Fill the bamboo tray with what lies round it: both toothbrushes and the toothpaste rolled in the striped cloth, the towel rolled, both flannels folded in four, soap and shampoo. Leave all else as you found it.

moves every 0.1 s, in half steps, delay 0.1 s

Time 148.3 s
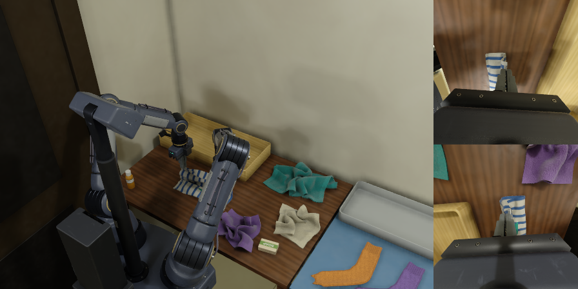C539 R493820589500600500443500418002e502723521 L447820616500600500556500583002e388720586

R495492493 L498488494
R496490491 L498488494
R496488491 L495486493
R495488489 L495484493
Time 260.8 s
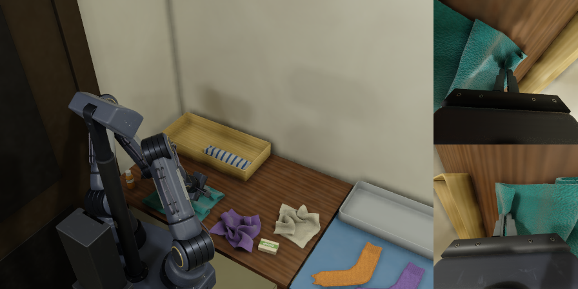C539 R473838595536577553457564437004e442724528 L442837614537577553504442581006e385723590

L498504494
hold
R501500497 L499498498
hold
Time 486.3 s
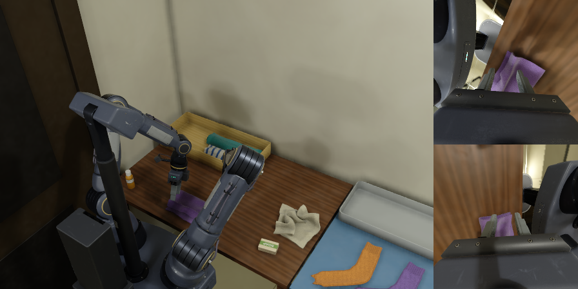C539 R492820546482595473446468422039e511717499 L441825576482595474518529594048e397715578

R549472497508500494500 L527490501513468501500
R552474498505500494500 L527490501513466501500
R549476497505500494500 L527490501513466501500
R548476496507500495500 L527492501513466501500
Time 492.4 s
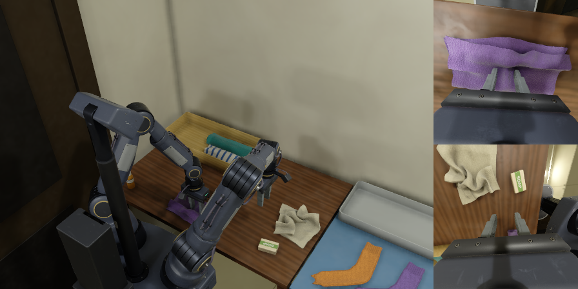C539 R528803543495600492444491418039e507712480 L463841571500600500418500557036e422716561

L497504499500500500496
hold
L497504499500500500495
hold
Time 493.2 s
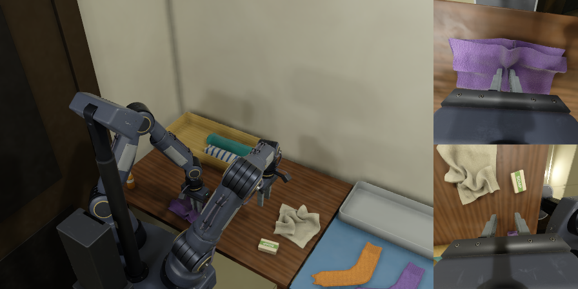C539 R528803543495600492444491418039e507712480 L463841571500600500418500557016e422716561

hold
L497504499
hold
hold
hold
L499506498
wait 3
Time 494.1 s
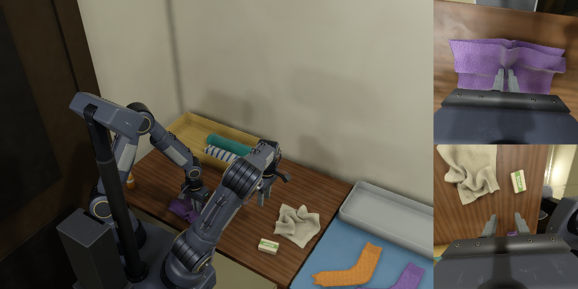C539 R528803543495600492444491418039e507712480 L463841572500600500418500557008e422716561

L497504499
hold
hold
hold
L499506498
hold
hold
hold
L497504499
hold
hold
hold
L499506498
hold
hold
hold
L497504499
hold
hold
hold
L499506498
hold
hold
hold
L497504499
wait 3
L499506498
hold
hold
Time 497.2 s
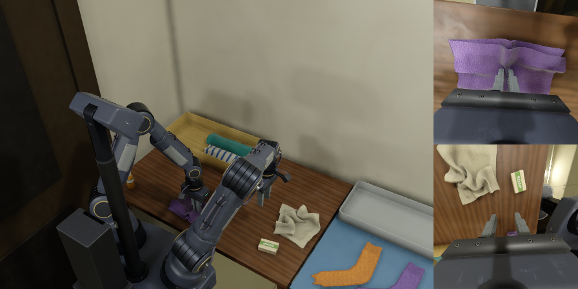C539 R528803543495600492444491418039e507712480 L463841572500600500418500557008e422716561

hold
L497504499
hold
hold
L499506498
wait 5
L497500499
L497492499
L499484498
L499474498
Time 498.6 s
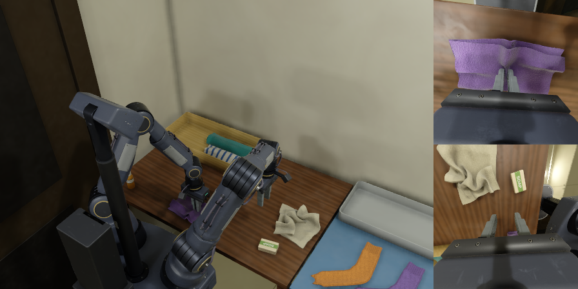C539 R529803543495600492444491418039e507712480 L463840572500600500418500557008e422716561

L500466500500500500500
L498462501
L498464501
L498468501
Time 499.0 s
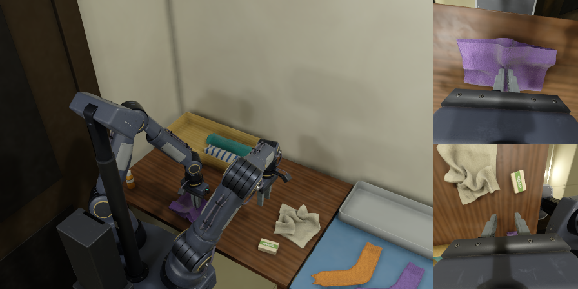C539 R529803543495600492444491418039e507712480 L463834572500600500418500557007e417713560

L500476500
L500484500
hold
L497496499
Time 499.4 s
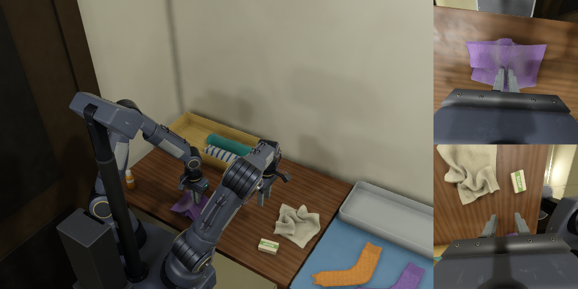C539 R528803543495600492444491418039e507712480 L463829572500600500418500557007e413711559

hold
hold
L497494499
L497486499
L498474501
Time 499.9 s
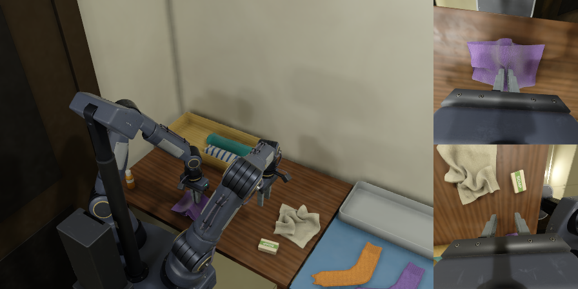C539 R529803543495600492444491418039e507712480 L463828572500600500418500557007e413711559

L499466503
L499460503
L499458503
L499458503
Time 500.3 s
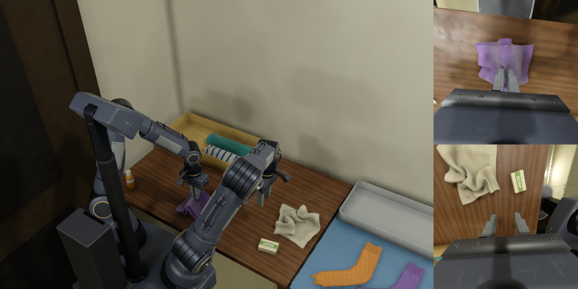C539 R528803543495600492444491418039e507712480 L463822572500600500418500557007e408709558

L498462504500502500500
L497466507500506500500
L498468511500510500500
L497470517500518500500
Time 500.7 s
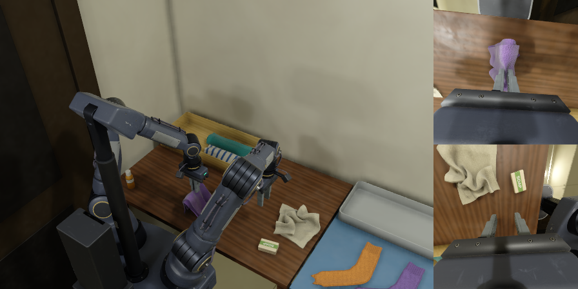C539 R528803543495600492444491418039e507712480 L463814573500600500419500558007e403708557

L496468522500526500500
L493470525500532500500
L493472525500534500500
L495474525500534500500
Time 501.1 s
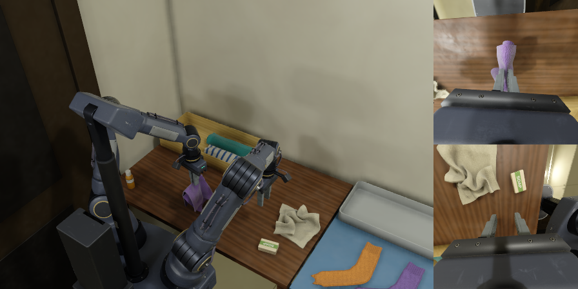C539 R528803543495600492444491418039e507712480 L463808578500600500430500571007e399707559

L496478522500530500500
L497484517500524500500
L495490511500516500500
hold
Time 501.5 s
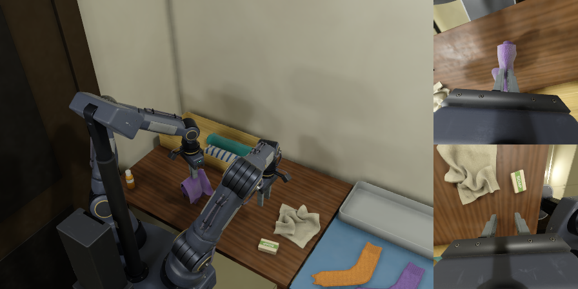C539 R528803543495600492444491418039e507712480 L462804582500600500446500584007e397707561

hold
L499498498
hold
hold
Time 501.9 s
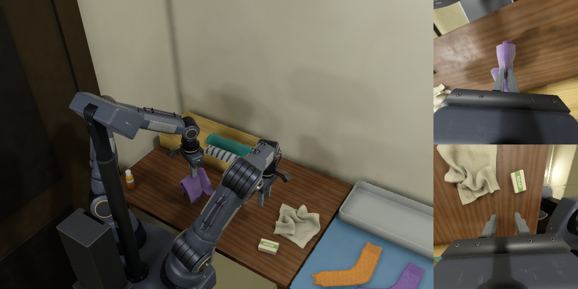C539 R528803543495600492444491418039e507712480 L462803583500600500449500586007e396707561

hold
L497500499502502499500
hold
hold
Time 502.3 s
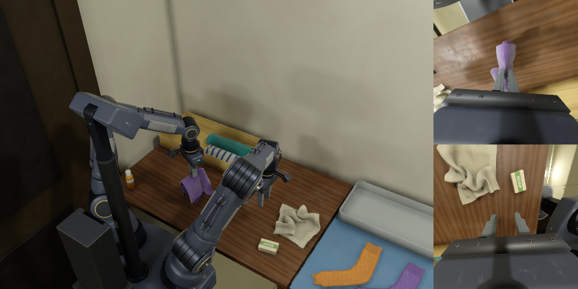C539 R528803543495600492444491418039e507712480 L462803583500600500449500586007e396707561

hold
hold
hold
hold
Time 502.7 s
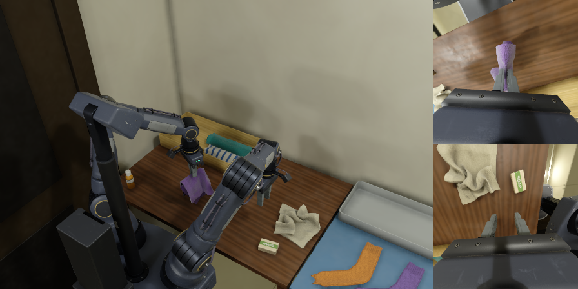C539 R528803543495600492444491418039e507712480 L462803583500600500450500586007e396707561

hold
hold
L499498498
hold
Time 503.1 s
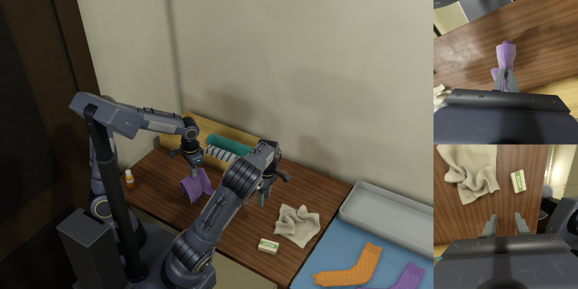C539 R528803543495600492444491418039e507712480 L462803583500600500450500586007e396707561

hold
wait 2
L497498499500502500500
L496498498500506500500
L495498496500510500500
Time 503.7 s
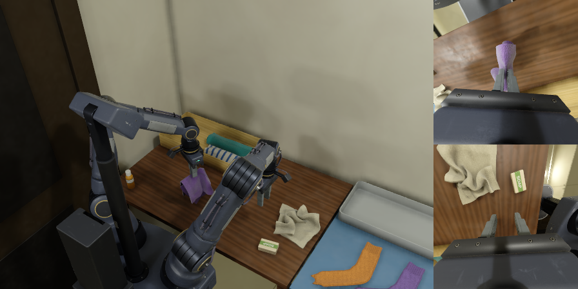C539 R528803543495600492444491418039e507712480 L462803583500600500450500587007e396707561

L494500495500516500500
L493500493500520500500
L492500491500524500500
L489500491500528500500
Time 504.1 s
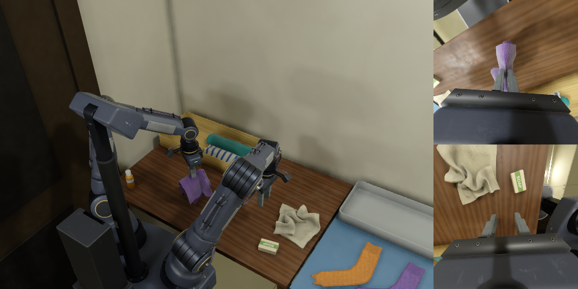C539 R528803543495600492444491418039e507712480 L461803582500600500461500592007e395707561

L488500489500532500500
L486498487500534500500
L486498487500536500500
L486500487500538500500
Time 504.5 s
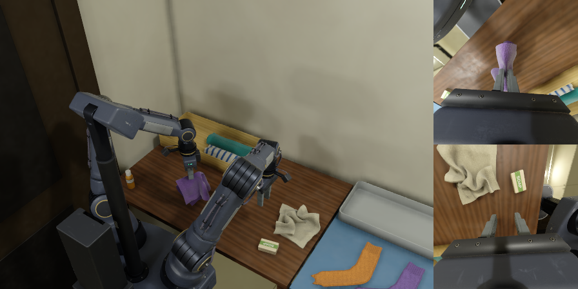C539 R528803543495600492444491418039e507712480 L459803580500600500483500599007e393707561

L488502489500538500500
L488500486500538500500
L486500487500538500500
L486500487500538500500
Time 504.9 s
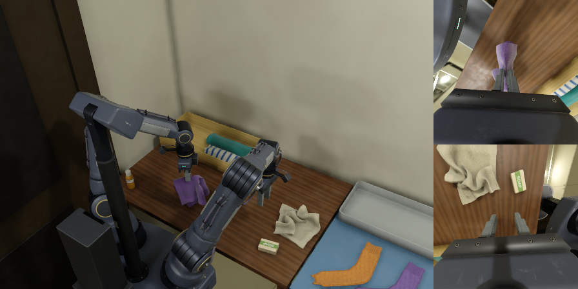C539 R528803543495600492444491418039e507712480 L456804577500600500511500599007e390707562

L486500487500536500500
L488500489500536500500
L488502489500534500500
L489502491500528500500
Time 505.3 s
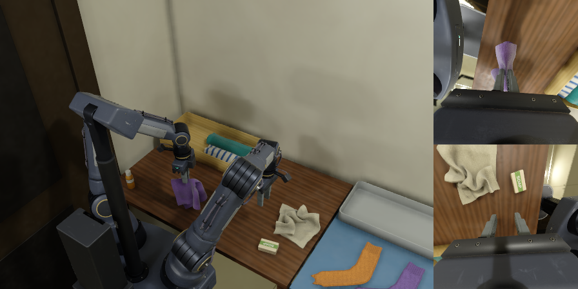C539 R528803543495600492444491418039e507712480 L454804575500600500537500593007e387707562

L490502490500526500500
L493500493502522499500
L493502493500518500500
L494502495500514500500
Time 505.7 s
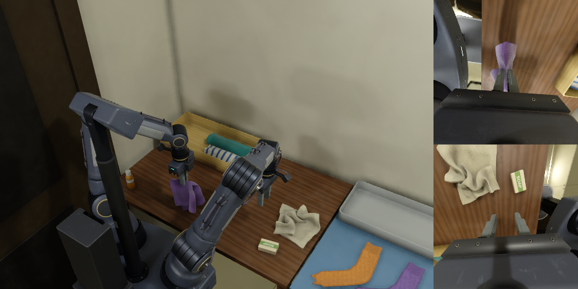C539 R528803543495600492444491418039e507712480 L453804574500600501552499585007e386707562

L498504497500508500500
L500508500498504501500
L501514504497502502500
L503520508495500503500
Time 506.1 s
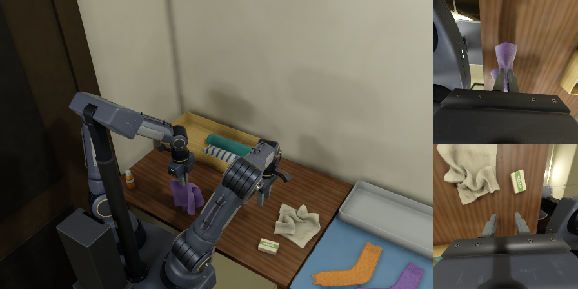C539 R528803543495600492444491418039e507712480 L452806573499600500557501582007e386707562

L507524510493500505500
L509524513492500506500
L511520516490500507500
L514518520488500508500
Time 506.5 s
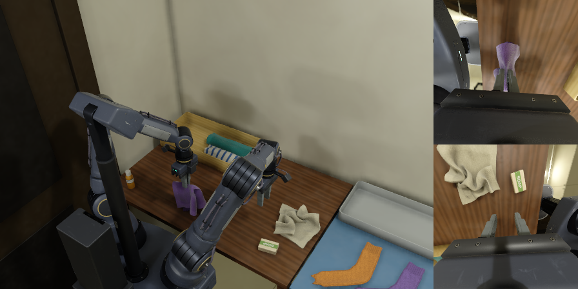C539 R528803543495600492444491418039e507712480 L454811576496600494557507582007e392709566

L514518524488500508500
L515518526488500508500
L517520525487500506500
L516522523487500509500
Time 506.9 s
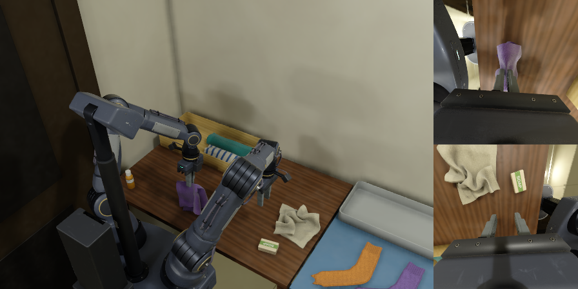C539 R528803543495600492444491418039e507712480 L458815581490598486556518581007e400713572

L515522521487500509500
L513522523488500508500
L513524523488500508500
L514526520488500508500
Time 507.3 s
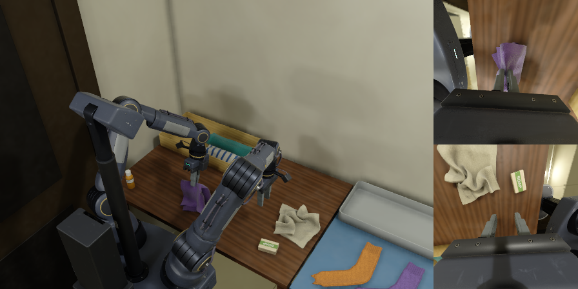C539 R528803543495600492444491418039e507712480 L461820586483596477555529578007e408719579

L514526520488500508500
L514524520490500507500
L513524523490498507500
L515522521490500507500
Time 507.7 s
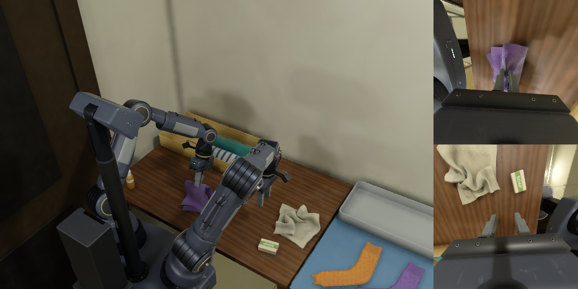C539 R528803543495600492444491418039e507712480 L464825591478593469553538576007e415726585

L513522523488500508500
L516524523488500508500
L516524523488500508500
L513522523490500507500
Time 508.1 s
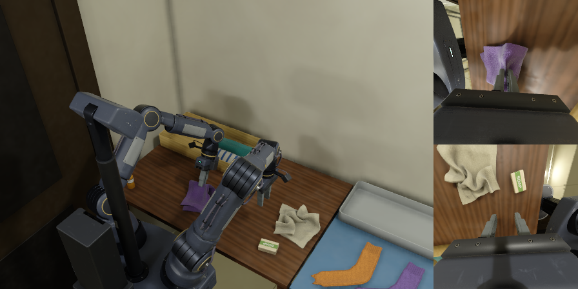C539 R528803543495600492444491418039e507712480 L468830596473588461550547572006e422736590

L512518521492500506500
L510514515493500505500
L506508508495500503500
L502504503
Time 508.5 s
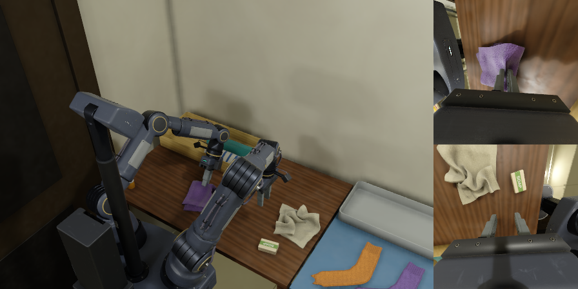C539 R528803543495600492444491418039e507712480 L471834600469584456548554569006e428745593

L498500501
hold
hold
L495492493503500498497
L491484487507500495500
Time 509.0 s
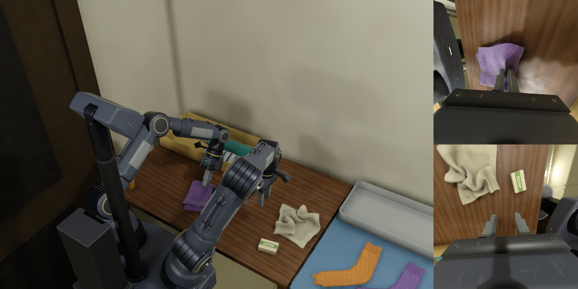C539 R528803543495600492444491418039e507712480 L471834600469584456548554569006e429746594

L484474480512500492500
L478466472515500490500
L473458465516498489500e455424460
L471454462518498487500
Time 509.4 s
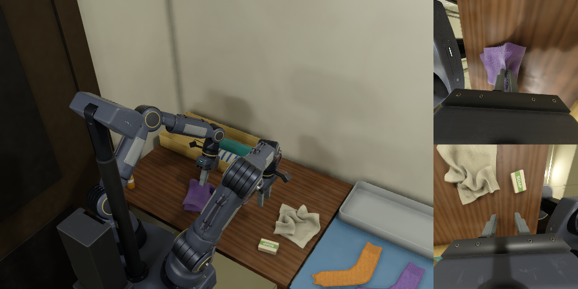C539 R528803543495600492444491418039e507712480 L467829595474589463551545573005e423737590

L471454462518500487504
L473458461516500489500
L474464462514500488500
L475466464512500489500
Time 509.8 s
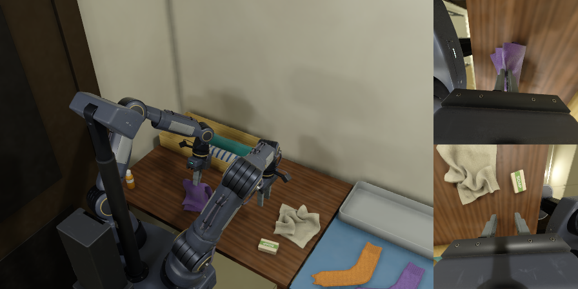C539 R528803543495600492444491418039e507712480 L462820587483595475554531579005e412722581

L472464463513500491500
L471464462514500493500
L470466460512500492500
L472468459512500492500
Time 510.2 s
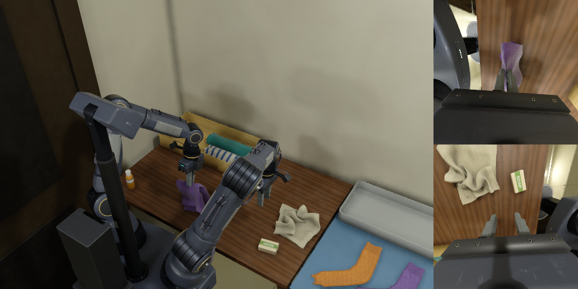C539 R528803543495600492444491418039e507712480 L456813580489598484555520581005e401713573

L473472461510500493500
L474476462510500493500
L473482465508500494500
L474486467507500495500
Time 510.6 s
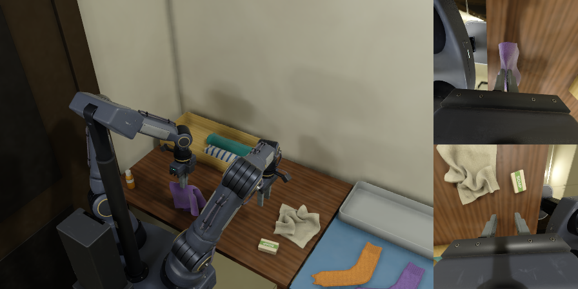C539 R528803543495600492444491418039e507712480 L451808572494599491556511582005e391708565

L477494467
L478498469503500498500
L482502474
L485502481
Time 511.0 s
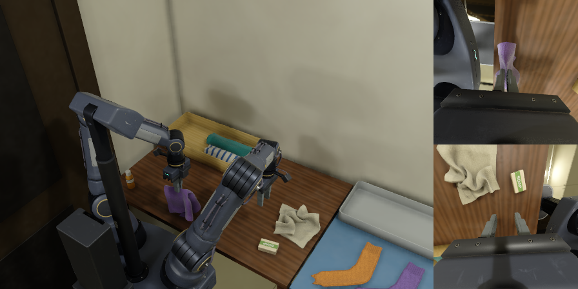C539 R528803543495600492444491418039e507712480 L447807565496600494556507582005e384706561

L494510495498502501500
L503518505497500502500
L509524513495500503500
L513526518495500503500
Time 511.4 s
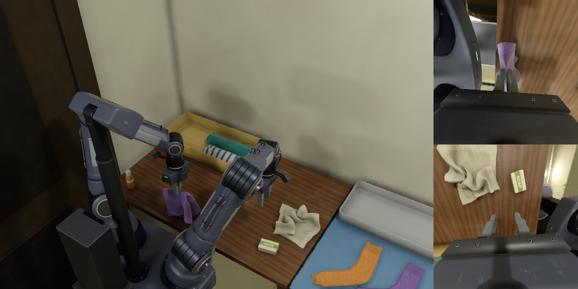C539 R528803543495600492444491418039e507712480 L446810565495600492556509582005e385707561

L512522521493500505500
L513516523493500505500
L516512523493500505500
L516510523491500504500
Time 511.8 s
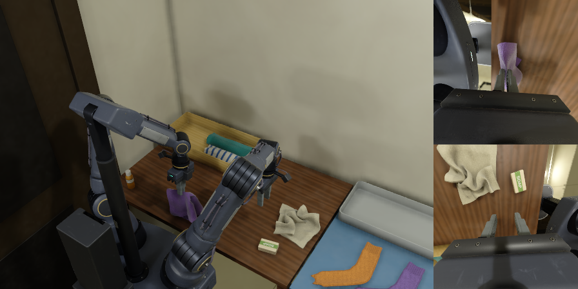C539 R528803543495600492444491418039e507712480 L449814569491599488556515581005e392709566

L517510525491500504500
L517510527492500506500
L517510527491500508500
L519510528490500507500
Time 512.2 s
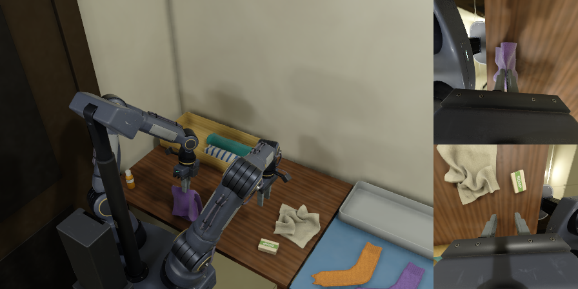C539 R528803543495600492444491418039e507712480 L453816575487597481555523580005e399712571

L519514528490500507500
L519518528488500508500
L518520529487500509500
L518522529487500509500
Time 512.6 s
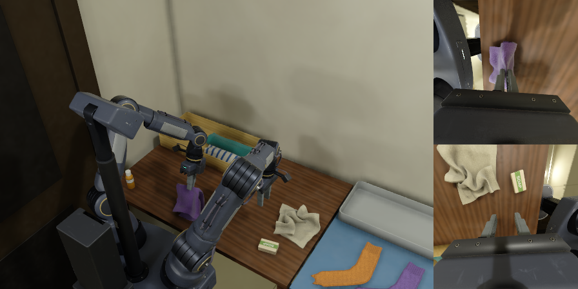C539 R528803543495600492444491418039e507712480 L458820581481595473554533578005e406717577

L517522527487500509500
L517522525487500509500
L517524525487500509500
L516524523487500509500
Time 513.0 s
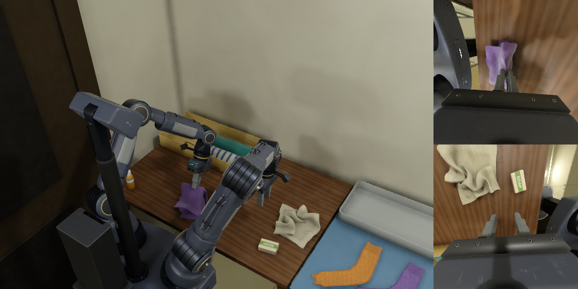C539 R528803543495600492444491418039e507712480 L462825587475590464551544574005e415726584

L513524523487500509500
L512524521487500509500
L513522518488500508500
L513520518490500507500
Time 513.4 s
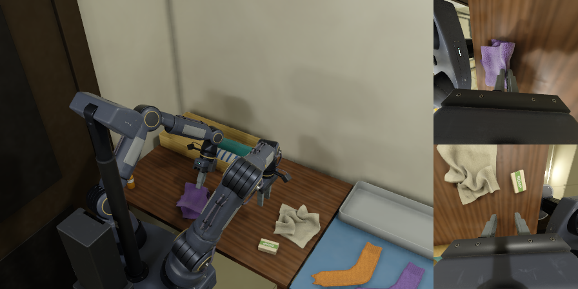C539 R528803543495600492444491418039e507712480 L465830592469584456548554569005e422736590

L513520518492500506500
L511518519493500505500
L511516519493500505500
L510514518493500505500
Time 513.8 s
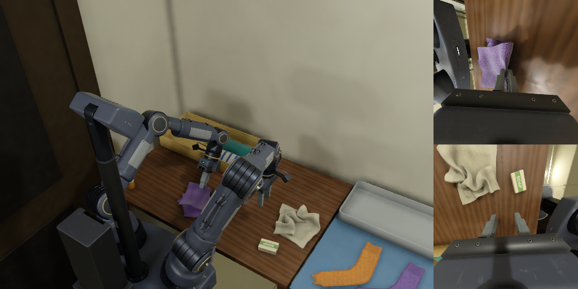C539 R528803543495600492444491418039e507712480 L468834596466580451546560566005e428745594

L508512512
L505508507497500502500
hold
hold
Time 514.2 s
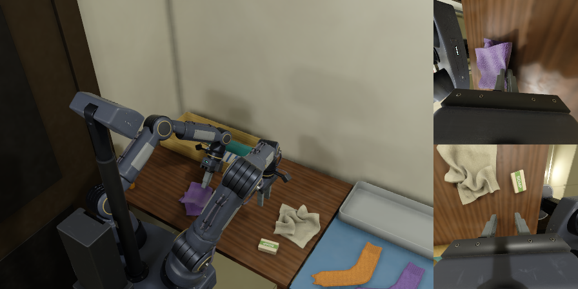C539 R528803543495600492444491418039e507712480 L469836598464578448544563564005e431751595

hold
R494500502502502499500 L500498500502498499521
R490500502502504499500
R483502504500504500500 L498496501
R480504506500506500500
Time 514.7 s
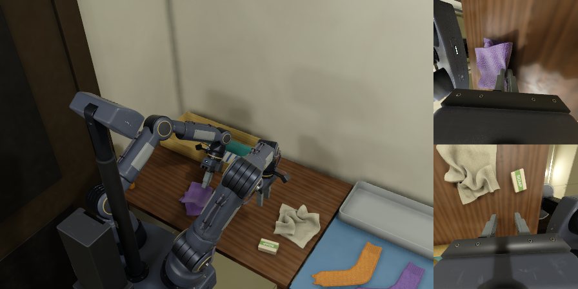C539 R528803544495600493443492419039e507712480 L470836599465578449544562565005e431751595

R475504510500508500500 L500494500501500497500
R472504509500510500500 L500494500502500496511
R468506510501510497500 L498490501502500496500
R462508512501512497500 L498486504504500495500
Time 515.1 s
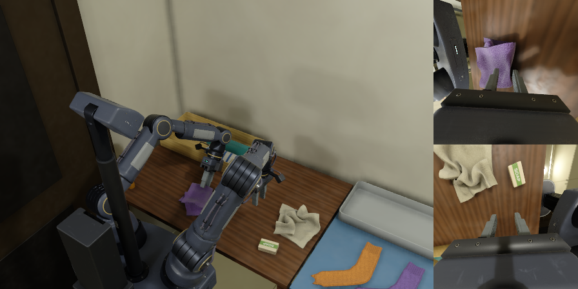C539 R523804546495600493438491422039e507712481 L470836599466579449545561565030e430750595

R454508515500514500500 L497478507504500492500
R445512516500516500500 L496470508506500491500
R439514518499518498500 L492468510506500491500
R430516519499522498500 L492466510505500489500
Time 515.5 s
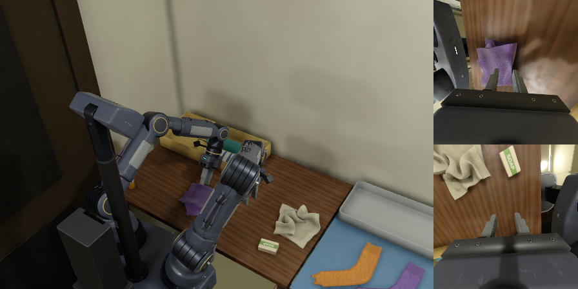C539 R515806549495600493431492428039e506712483 L470832600470582452547557567030e427746595

R426516520499522498500 L490466510506500488500
R423518522501522497500 L488468508506500488504
R420520521501524497500 L484470509505498487500
R420522521500524500500 L480474509504498485500
